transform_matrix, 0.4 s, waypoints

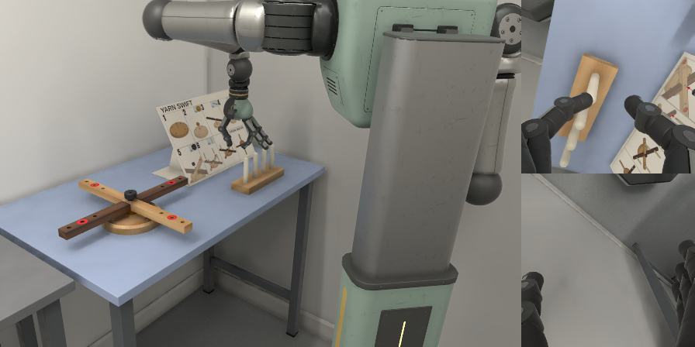R 366 -237 904, 1 0 -100, 0 100 0, 126, tips 0 -75 145, 23 74 147, 0 74 147, -23 74 147. L 487 272 1003, 0 0 -100, 45 89 0, 31, tips 0 25 144, 23 -100 131, 0 -23 146, -23 -101 131. Base. Camera -853 467 1477, 90 -19 -39, -18 -98 5
right matrix: -1.000 0.001 0.006 0.366 0.001 1.000 0.000 -0.237 -0.006 0.000 -1.000 0.904; gripper: 0.126; thumb: 0.000 -0.075 0.145; index: 0.023 0.074 0.147; middle: 0.000 0.074 0.147; ring: -0.023 0.074 0.147
left matrix: -0.893 0.449 0.002 0.487 0.449 0.893 0.002 0.272 -0.001 0.002 -1.000 1.003; gripper: 0.031; thumb: 0.000 0.025 0.144; index: 0.023 -0.100 0.131; middle: 0.000 -0.023 0.146; ring: -0.023 -0.101 0.131
base: 0.000 0.000 0.000

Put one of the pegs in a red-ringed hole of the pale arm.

right matrix: -1.000 0.001 0.006 0.366 0.001 1.000 0.002 -0.238 -0.006 0.002 -1.000 0.904
left matrix: -0.966 0.259 0.008 0.506 0.259 0.966 0.003 0.235 -0.007 0.005 -1.000 0.986; thumb: 0.000 0.026 0.144; index: 0.023 -0.103 0.129; ring: -0.023 -0.104 0.128
